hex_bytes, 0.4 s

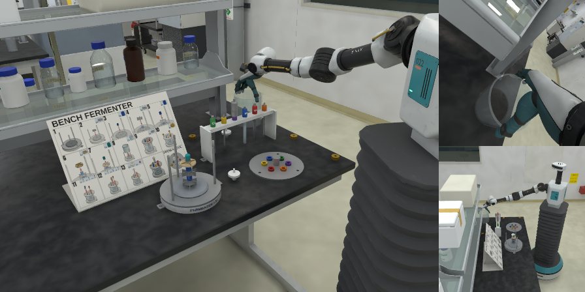R 104 585 1589, 0 100 0, -57 0 82, 96, tips 16 -24 116, 21 117 116, 4 118 119, -13 115 117, -28 111 98. Base. Camera 710, -2 46 89, 100 4 0

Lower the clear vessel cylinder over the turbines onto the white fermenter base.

7F87EE6EF80A7E281C00080086081F7F47C98217FE7C38218057F47FE7FF7DB81B800800800
